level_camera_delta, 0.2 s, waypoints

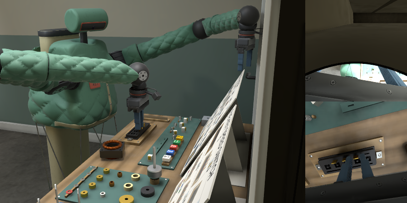R -59 444 1159, 0 100 0, -33 0 -94, 20. L 396 244 1341, 0 100 0, -53 0 -85, 110. Camera 491, 0 29 96, 100 1 0

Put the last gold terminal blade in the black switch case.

R508489478500500500502 L500500500
